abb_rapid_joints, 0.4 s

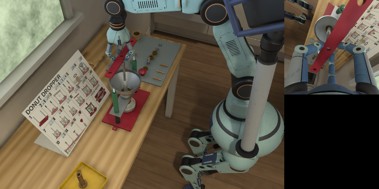R joints -11 15 76 -1 79 11, 496 98 349, 1 1 -100, 100 0 1, 37, tips 0 -30 147, 21 13 145, -21 13 146. Torso joints 229. Base. Camera 86 862 1120, 24 -60 -77, -93 -37 0
MoveAbsJ [-11.4,15.3,75.6,-1.3,79.1,11.3], vmax, fine, tool0;
g_MoveTo 37.0;
Set_thumb [0.0,-30.4,146.8];
Set_index [21.1,12.9,145.2];
Set_middle [-21.0,12.6,145.7];
Set_torso [229.4];
Set_base [0.0,0.0,0.0];

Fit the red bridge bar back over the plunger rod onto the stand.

MoveAbsJ [-11.3,14.7,82.8,-1.3,72.6,11.2], vmax, fine, tool0;
g_MoveTo 22.0;
Set_thumb [0.0,-19.8,143.2];
Set_index [20.9,6.1,144.1];
Set_middle [-20.5,5.2,144.3];
